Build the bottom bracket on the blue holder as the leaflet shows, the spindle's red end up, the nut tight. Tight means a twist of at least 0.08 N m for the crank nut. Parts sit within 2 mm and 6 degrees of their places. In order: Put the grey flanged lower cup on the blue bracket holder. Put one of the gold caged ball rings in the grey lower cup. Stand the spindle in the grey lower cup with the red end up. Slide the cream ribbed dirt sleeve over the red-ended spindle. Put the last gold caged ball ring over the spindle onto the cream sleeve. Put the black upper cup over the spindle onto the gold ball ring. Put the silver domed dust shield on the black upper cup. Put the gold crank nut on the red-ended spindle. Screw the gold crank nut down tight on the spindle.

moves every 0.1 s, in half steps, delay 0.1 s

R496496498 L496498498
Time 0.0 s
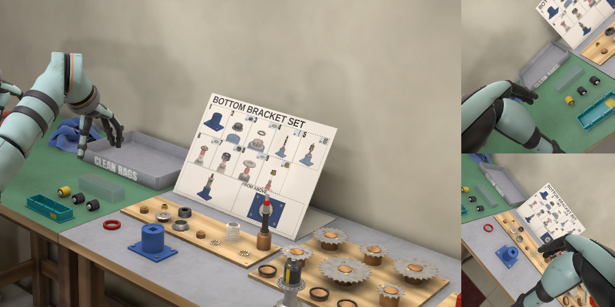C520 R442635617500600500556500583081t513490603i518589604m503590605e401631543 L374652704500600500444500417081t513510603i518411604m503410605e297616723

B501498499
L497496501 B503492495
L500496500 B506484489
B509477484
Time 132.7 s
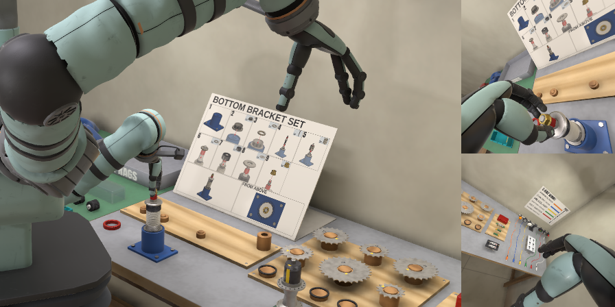C520 R534567485500600500591500541081t513490603i518589604m503590605e458551437 L467674657500600500500500400019t512477605i520445605m506445605e404669622

L498496501500508500500t500498499i499502499m500501499
L497498504500530500500t500494498i499504499m500503499
L497498504500558500500t501492498i499504499m499503499e429472596
L498498501500582500500t501491498i499505499m499504499
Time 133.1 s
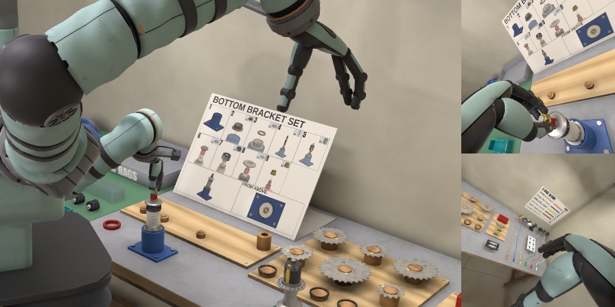C520 R535567485500600500591500541081t513490603i518589604m503590605e458551437 L467673657500600501481501402010t513471604i520449605m506448605e396666634

L496498500497600499500t500491497m500504498
L494498501496608500500t499491497i499504499m500505498
L496498500497610499500t499490496i500504498m500506497
L500498500497610499500t498489496i500505498
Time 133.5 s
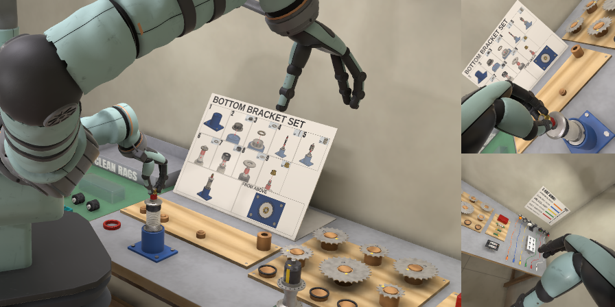C520 R534567486500600500591500541081t513490603i518589604m503590605e458551437 L467674657499600501419500442007t514470604i519451605m505449605e376645660

L500498500497610499500m500507498e464414552
L498498501497610499500t498489496
L499498503497608499500m500506498e514446538
L499500503497608499500
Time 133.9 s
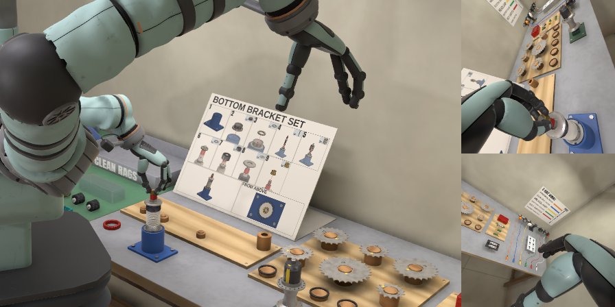C520 R534567485500600500591500541081t513490603i518589604m503590605e458551437 L467673657499600501401499512006t514470604i520452604m505449605e372631669

L501498502497608499500e555490522
L501498502497608499500
L500498500497608499500
L500498500498608501500
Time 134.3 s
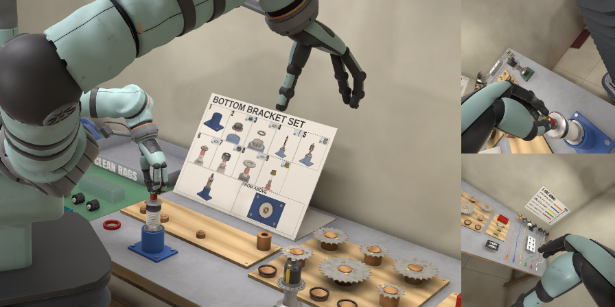C520 R534567486500600500591500541081t513490603i518589604m503590605e458551437 L467674657500600501441499581006t514470604i520452604m505449604e383627674

L500498500501610502500
L501498497501610502500
L499498498501610502500
L500498500500610500500
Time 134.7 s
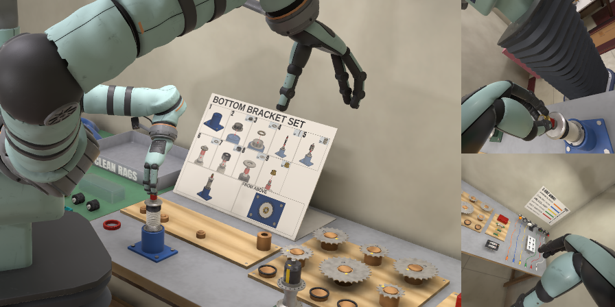C520 R534567486500600500591500541081t513490603i518589604m503590605e458551437 L467674657500600500530500595006t514470604i520452604m505449604e407624676

L500498500500608500500t497488496i499502500
L500498500503608501500e567452502
L499498498503602501500e557442505
L497498499501562502500
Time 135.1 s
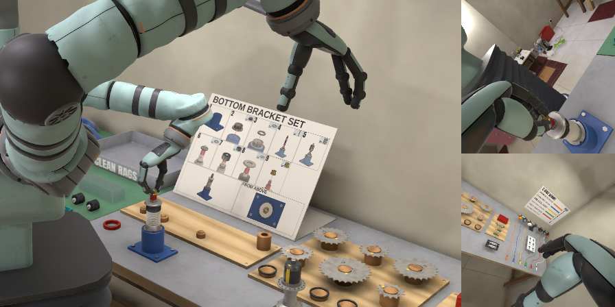C520 R534567486500600500591500541081t513490603i518589604m503590605e457551437 L467674658501600500586499551006t513469604i520452605m505449604e418618676

L498498501501522502500
L498498501500504500500
Lt497491497
Lt497492497m500505498
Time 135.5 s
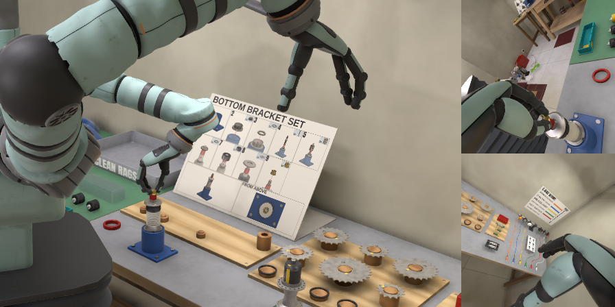C520 R535567485500600500591500541081t513490603i518589604m503590605e457551437 L467674658500600500597500525006t513469604i520452605m505449605e423614676

Lt497491496e496510497
Le494526494
Lt498491497e493532492
L497498499500496500500t499496499i500501500m500502499
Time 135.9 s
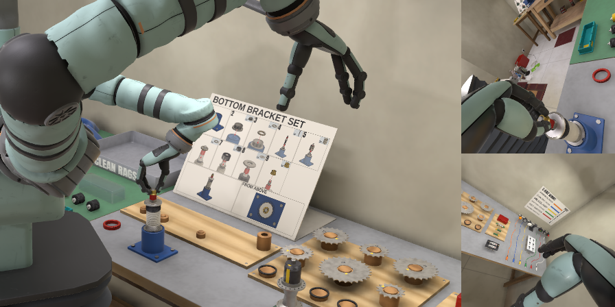C520 R535567486500600500591500541081t513490603i518589604m503590605e458551437 L467674658500600500597500525007t512470604i520452605m505449605e421618675

L497498499500488500500t500500501i500499500m500500501e495516496
L497498499500464500500t500501500m500499500
L497498499500436500500t500501500i500498500m500498500
L497498499502414499500t500502499i500497500m500498499
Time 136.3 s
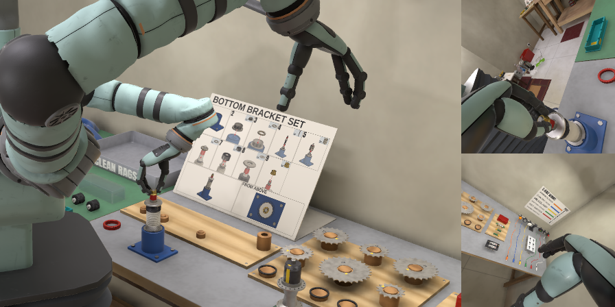C520 R535567485500600500591500541081t513490603i518589604m503590605e458551437 L467674657500600500590500544010t512472605i520451605m505447605e418621675

L497498499502400499500t500504500i500495500m500496500e444528501
L496498500499394498500t501506500i500494500m500496500
L496498500499394498500t501504500m500498500
L498498501499394498500m500501500
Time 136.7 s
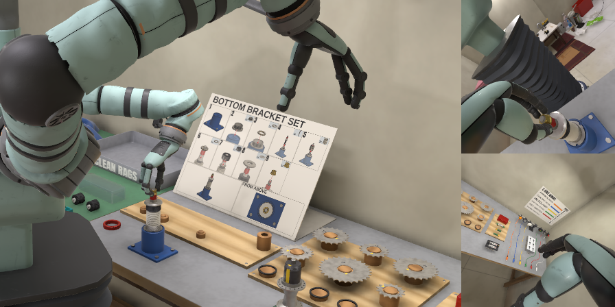C520 R535567486500600500591500541081t513490603i518589604m503590605e458551437 L467674657500600500543500590018t512475604i520447605m505443605e408625675

L500498500499394498500m500501500e415520490
L497498499499394498500
L497498499499394498500
L499498498502394499500e419508481
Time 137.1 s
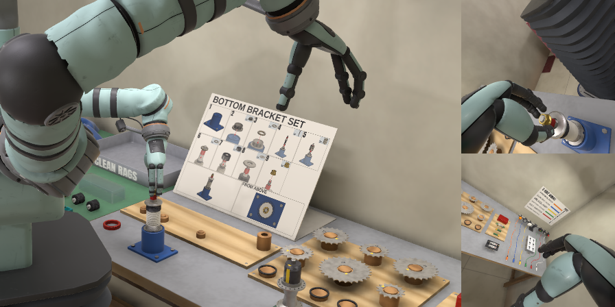C520 R534567486500600500591500541081t513490603i518589604m503590605e458551437 L467674657499600500463500593021t513477604i520444605m505444605e389629674

L499496498502394499500
L499496498501394497500e439508476
L498498496501396497500
L500498496501396497500e478546464
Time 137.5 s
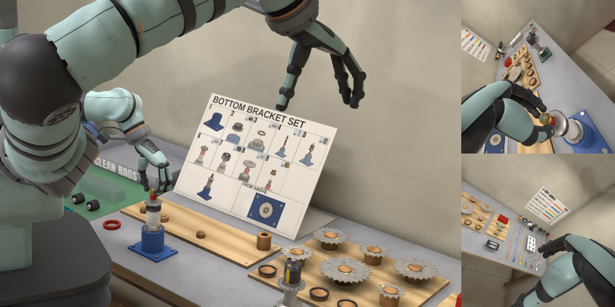C520 R534567486500600500591500541081t513490603i518589604m503590605e458551437 L467674658499600500407499536021t513477604i520444605m505444605e374630670

L501496497501394497500
L502496499502392499500e529578452
L502496499502392499500
L502496499502394499500e576594426
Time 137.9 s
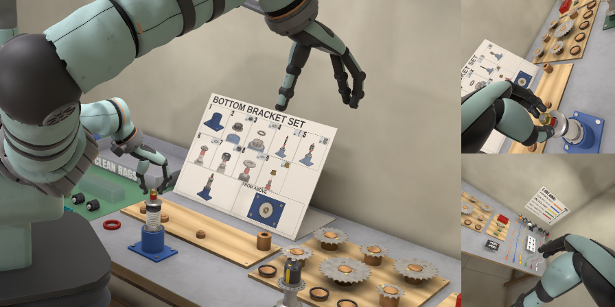C520 R534567485500600500591500541081t513490603i518589604m503590605e458551437 L467674657500600499414499448021t513477604i520444605m505444605e377647658

L502496499503394501500
L502496499504392503500
L502494499504394503500
L500496496504426503500
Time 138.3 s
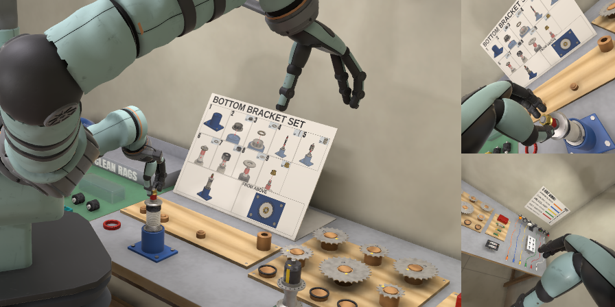C520 R534567486500600500591500541081t513490603i518589604m503590605e458551437 L467674658501600498470499405021t513477604i520444605m505444605e393664639

hold
L497496499504494503500
L496498502
hold
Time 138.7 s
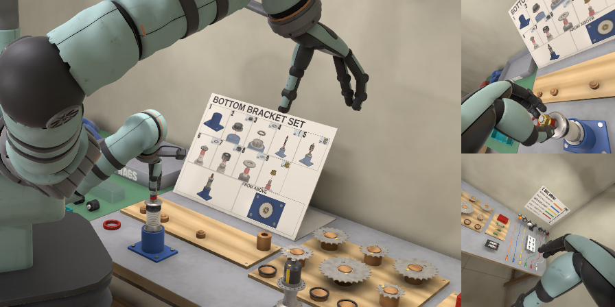C520 R535567485500600500591500541081t513490603i518589604m503590605e458551437 L467674657500600500503500400021t513477604i520444605m505444605e405669623

hold
hold
hold
L500496500
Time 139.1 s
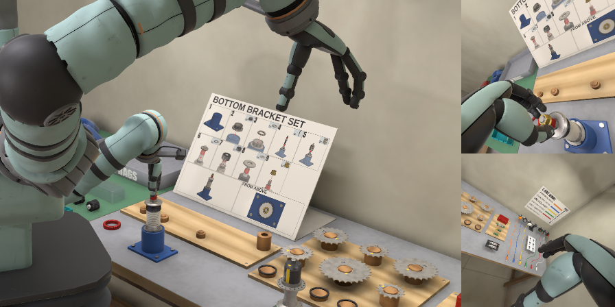C520 R534567485500600500591500541081t513490603i518589604m503590605e458551437 L467674657500600500503500400021t513477604i520444605m505444605e405669623

hold
hold
L498498501500490500500
L498498501500482500500t500496500i500504500m500504500
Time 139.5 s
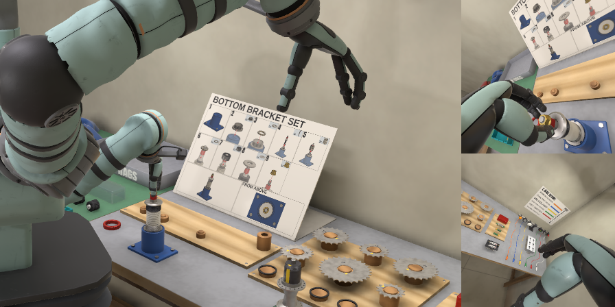C520 R534567485500600500591500541081t513490603i518589604m503590605e458551437 L467674657500600501504501400021t513477604i520444605m505444605e406669621

hold
L498496501500502500500t500496500i500504500m500504500
L498498501500520500500t500497500i500504500m500504500
L496498502500538500500t500497500i500504500m500504500
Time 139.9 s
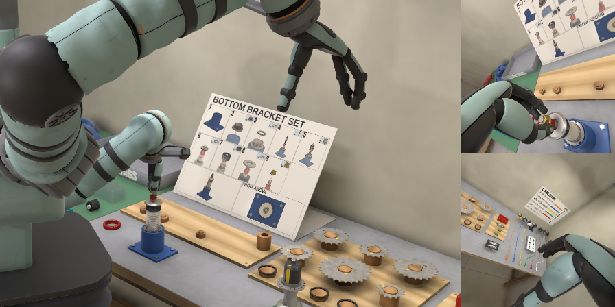C520 R535567485500600500591500541081t513490603i518589604m503590605e458551437 L467673657500600500510500400014t513474604i520448605m505448605e408669620

L497498504499566498500t500499500i500499500m501500500e416468617
L497498504497594499500t500494498i500501499m500502498
L494498501498606501500t501489496i499503498m500504497
L495498498497610499500t501489496i499504498m500505497
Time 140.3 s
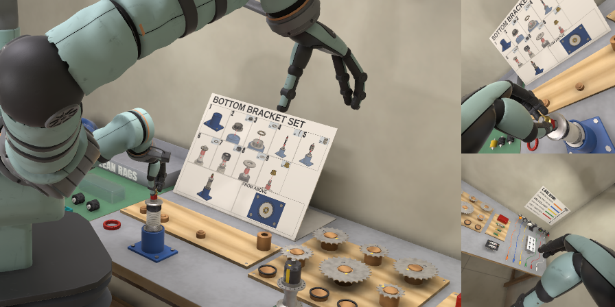C520 R534567485500600500591500541081t513490603i518589604m503590605e458551437 L467674658499600501453501412009t513471604i520450604m505449605e385655652

L497498499496610500500t500490497i499504499m500507498
L499496498497610499500t499491497
L499498498497610499500t498491497e460412547
L498498501497608499500t498490497
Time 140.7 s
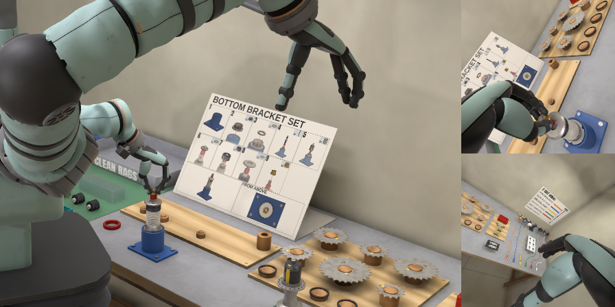C520 R534567485500600500591500541081t513490603i518589604m503590605e458551437 L467674657498600501403499477007t515470604i519452604m505449605e372633668

L499498503496608497500e509440536
L500498504496608497500
L499498503497608499500e552492519
L501498502498608501500
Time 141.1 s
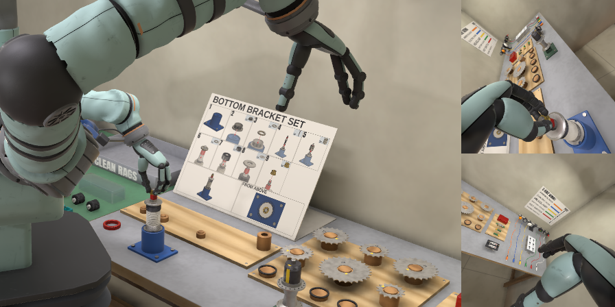C520 R534567485500600500591500541081t513490603i518589604m503590605e458551437 L467674657500600501412499547007t514470604i519452604m505449605e375624674

L500498500498610501500
L500498500498608501500
L500498500498608501500
L500498500498610501500t497490496i500503499
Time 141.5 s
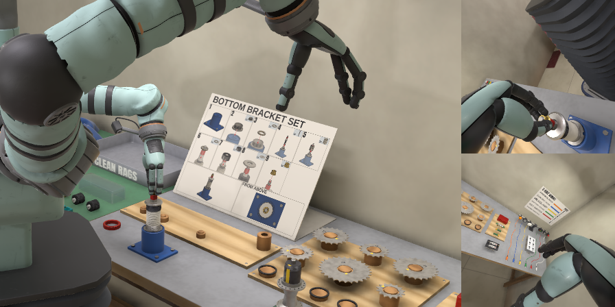C520 R534567486500600500591500541081t513490603i518589604m503590605e458551437 L467674657500600500475500597007t514470604i519452604m505449605e392625676

L500498500501610502500
L502496499503610501500
L502496499503610501500
L502498499501600502500e565464498
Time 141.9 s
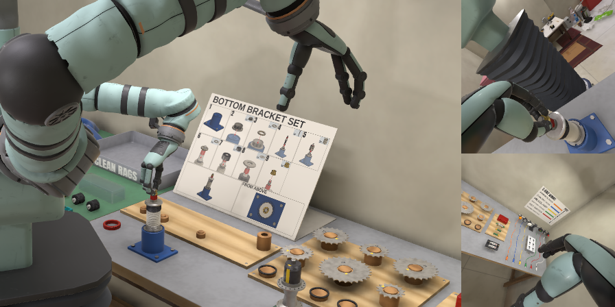C520 R534567486500600500591500541081t513490603i518589604m503590605e458551437 L467674658501600500555500583007t513470604i520452604m505449605e411622676

L500498500501562502500
hold
L497498499502504499500
Lt498494498i500501500m500505498
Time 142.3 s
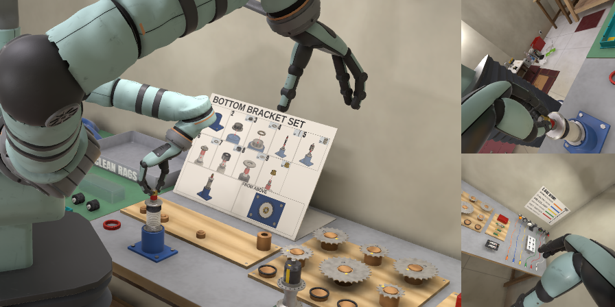C520 R535567485500600500591500541081t513490603i518589604m503590605e458551437 L467674657500600500588500548007t513470604i520452604m505449605e419617676

L498498501
hold
hold
L499498498500494500500t499497499i500501500m500503499
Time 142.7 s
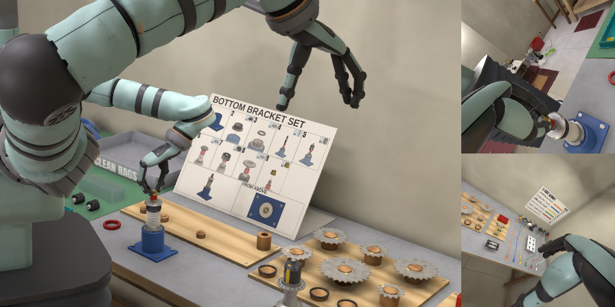C520 R534567486500600500591500541081t513490603i518589604m503590605e458551437 L467674658500600500588500548008t513471604i520452604m506449605e419617676

L499498498500484500500t500499500i499500500m500501500
L497498499500456500500t500501500i500499500m500499500
L496498502500428500500t500502500i500498500m500498500
L496498502499412498500t500502500i500497500m500497500
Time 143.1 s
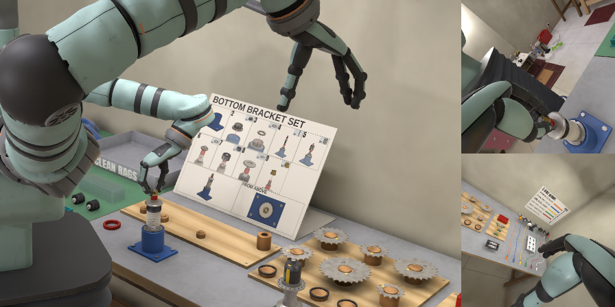C520 R535567485500600500591500541081t513490603i518589604m503590605e458551437 L467674657500600500578500562009t513472604i519452605m506449605e417618676

L497498499499404498500t500503500i500497500m500497500
L497498499500400500500i500497500
L497498499500400500500
L497496499499402498500i500498500m500499500
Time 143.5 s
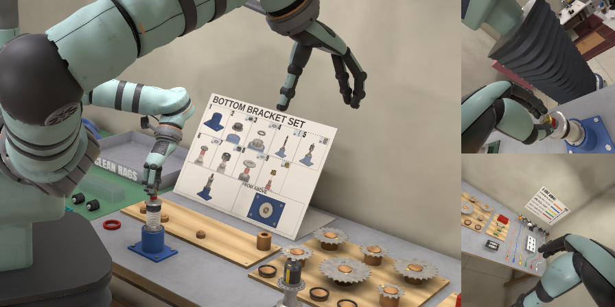C520 R534567486500600500591500541081t513490603i518589604m503590605e457551437 L467674657499600500508500600016t513475604i520448605m506445605e399619679

L497496499501402497500t500501500i500498500
L497498499501400497500i500498501
L497498499499400498500t500502501i500498501
L497498499499402498500
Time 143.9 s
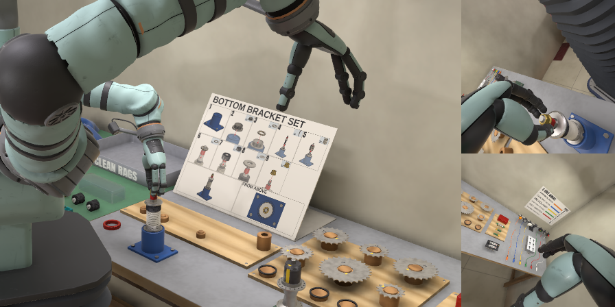C520 R534567486500600500591500541081t513490603i518589604m503590605e458551437 L467674658499600501445499583018t513476604i520445605m506444605e386616679

L499498498501402497500t500501500
L500496496499402498500
L499496494499402498500e475536484
L501496497501402497500
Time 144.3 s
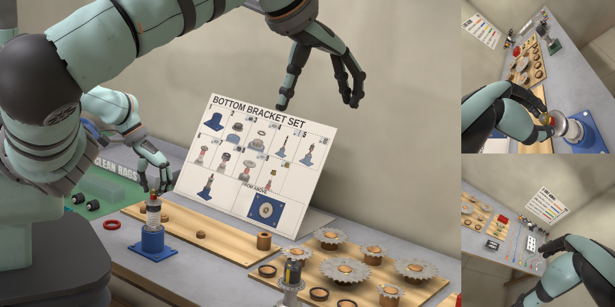C520 R534567486500600500591500541081t513490603i518589604m503590605e458551437 L467674658499600500403499522020t513477604i520444606m506444605e377610678

L501496502503400496500
L500496500502398499500
L500496500502406499500
L502496499504442500500
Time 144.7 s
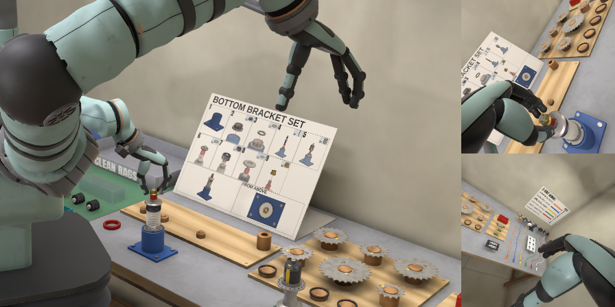C520 R534567486500600500591500541081t513490603i518589604m503590605e458551437 L467674657500600499414499449020t513477604i520444606m506444605e377627673

hold
hold
L496498502500500500500
hold
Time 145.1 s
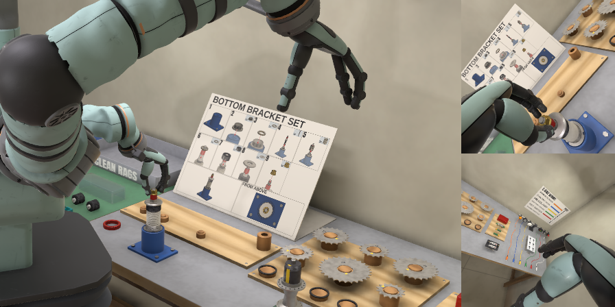C520 R535567485500600500591500541081t513490603i518589604m503590605e458551437 L467674657500600500430500429020t513477604i520444606m506444605e382634670

hold
L499498498500466500500t500498500i500504500m500503500
L500498500500438500500t500496500i500506500m500505500
L502498499501458502500t500496500i500506500m500505500
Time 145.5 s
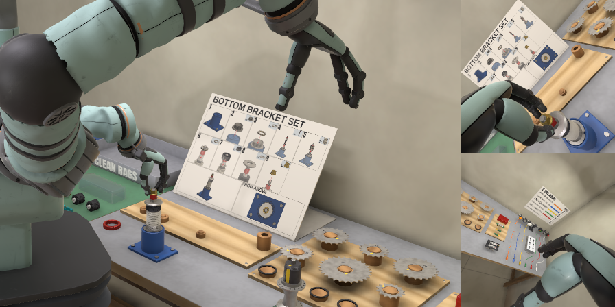C520 R534567486500600500591500541081t513490603i518589604m503590605e458551437 L467674657500600499443500418018t513476604i520446606m506446605e386641666

L501496497503492501500t500496501m500505500
L497498499502516499500t500496501
L496498502500536500500t500497499i500503499m499502499
L496498502498566501500t501490496i499506498m499504497
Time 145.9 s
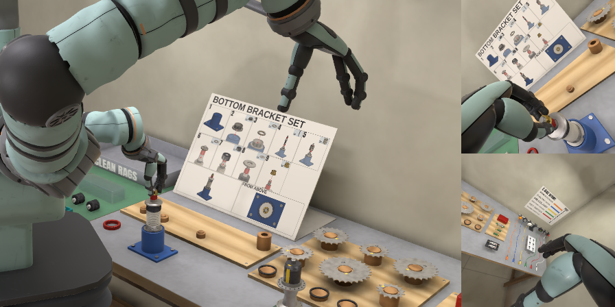C520 R535567485500600500591500541081t513490603i518589604m503590605e458551437 L467674657500600500448500415011t513474605i520450606m506450606e386641666

L497498499498594501500t501488495i499507497m499506497
L497498499499608498500i499506498
L497498499499610498500t500485494i499507497m500507497
L497498499497604499500m500507497
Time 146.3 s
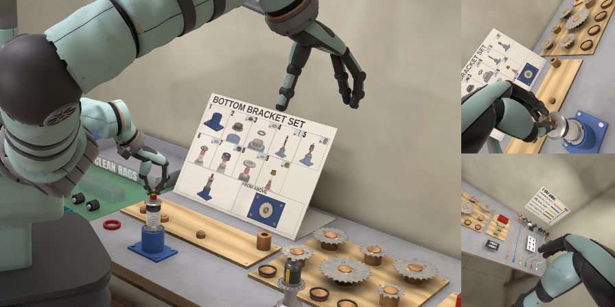C520 R534567486500600500591500541081t513490603i518589604m503590605e458551437 L467674657499600501404499473007t514471604i520453605m505451605e375617676

L498498501497600499500t499484494i498508497m500509497
L500498504497598499500e527462515
L500498504497596499500
L500498500497600499500
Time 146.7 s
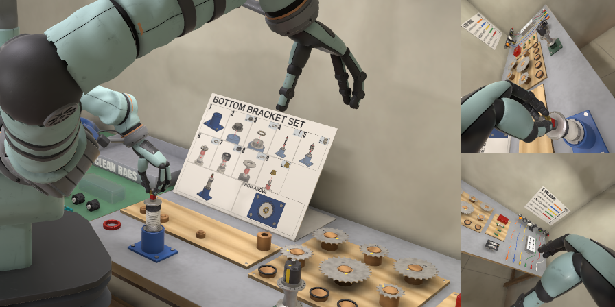C520 R534567485500600500591500541081t513490603i518589604m503590605e458551437 L467674658499600501412499547006t514471604i520453605m505451605e380608680

L499498498497606499500
L499498498498608501500
L499498498498608501500t498484494i499507498m500507497
L500498500499608503500
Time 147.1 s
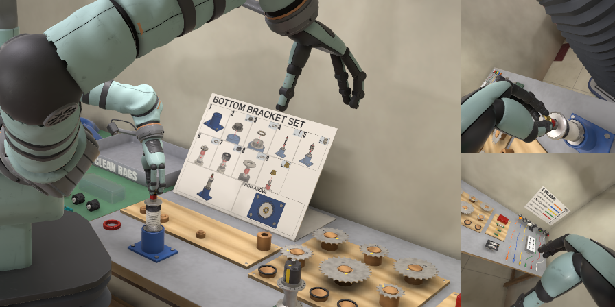C520 R534567486500600500591500541081t513490603i518589604m503590605e458551437 L467674657501600501463500593006t514471604i519453605m504451605e390614680

L500496500501610502500
L499496498501610502500t497486495i499505498
L499498498501608502500t497487495m501506497
L500498500503608501500t498488496i499504498
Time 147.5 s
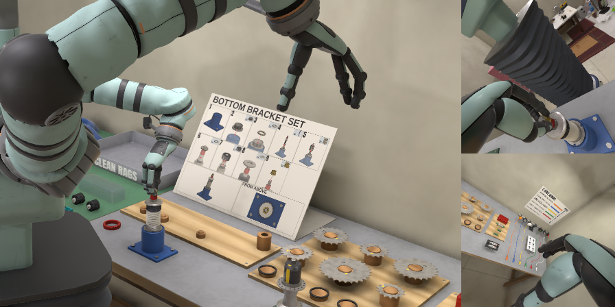C520 R535567486500600500591500541081t513490603i518589604m503590605e458551437 L467674657501600499544500590006t513471604i520454605m504451605e409617678

L500496500503610501500t498489496
L501496497503610501500i499503499m500506498e558466493
L501496497502608499500t498488496i499504499e549450498
L498496501501580502500t497486495i498507498m500507497e531462499
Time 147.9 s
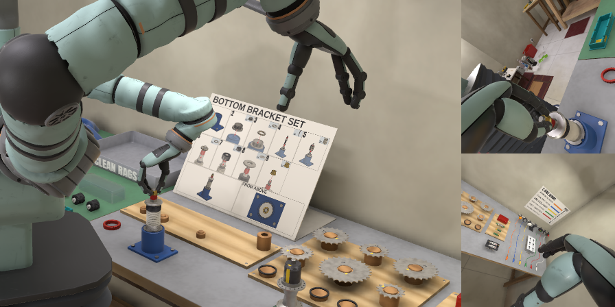C520 R534567486500600500591500541081t513490603i518589604m503590605e457551437 L467674657500600500596500528007t514471604i520453605m505451605e422613676

L498496501501536502500i498508497
Lt495488496i498508497m500506497
hold
Lt494490496i499506497m500505497
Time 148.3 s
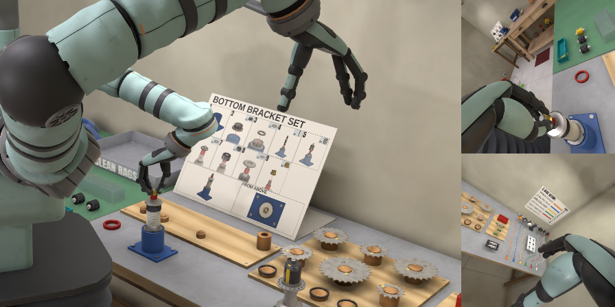C520 R535567485500600500591500541081t513490603i518589604m503590605e458551437 L467674657500600500600500493007t515471604i520452606m505451605e426608676

Lt493490496
L497496499500490500500t495493498i499504499m500503499
L497496499500450500500t499498500i499501500m500501500
L497496499500414500500t501500500i500499500m500499500
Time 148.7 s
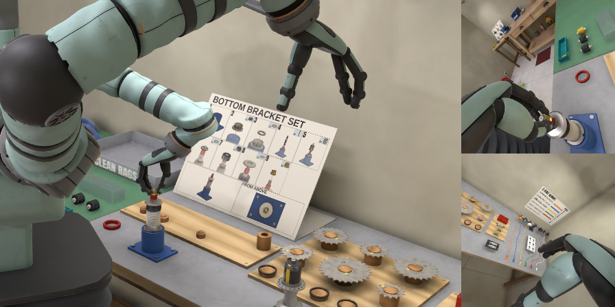C520 R535567486500600500591500541081t513490603i518589604m503590605e458551437 L467674657500600500600500497008t515472604i520452605m505451605e426608676

L497498499500404500500t501501500
L496498502500414500500t501502499i500497500m500499499
L498498501499442498500t501502500m500498500
L497498499499468498500t500505500i500493500m500494500
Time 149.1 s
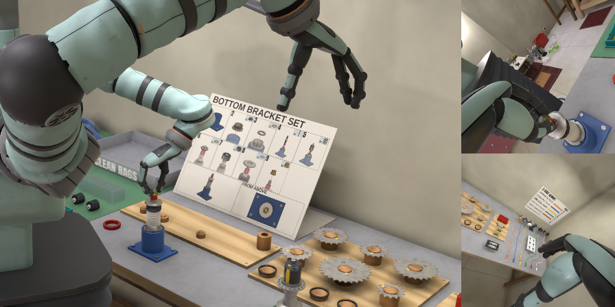C520 R534567486500600500591500541081t513490603i518589604m503590605e457551437 L467674657499600500581500559012t515474604i520450605m505449606e421607678

L497496499500484500500t499505500m500495500
L499496498500492500500t498502500i500496500
L499498498500496500500
hold
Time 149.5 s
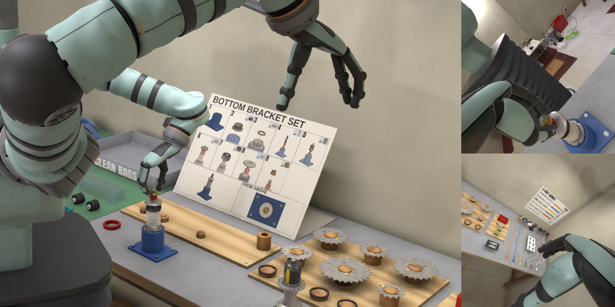C520 R534567486500600500591500541081t513490603i518589604m503590605e458551437 L467674657500600500569500572022t514478604i520444605m505444605e418607679

Lt499500500
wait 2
Lm500501500
L498498501500504500500t500496500i500505500m500505500
L498498501500506500500
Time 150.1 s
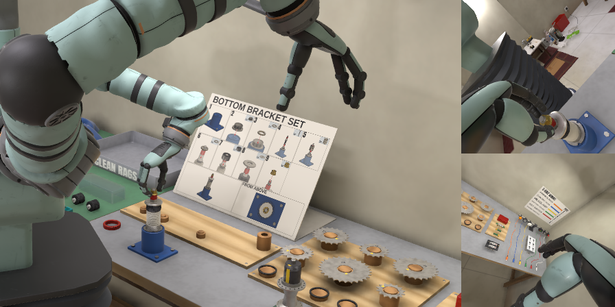C520 R534567486500600500591500541081t513490603i518589604m503590605e458551437 L467674657500600500569500572021t513478604i520444605m505444605e418607679

L499498498499506498500t500496500i500505500m500505500
L499496498499506498500t500496500i500504500m500504500
L497496499500510500500i500503500
L497498499500520500500i500502499m500501499
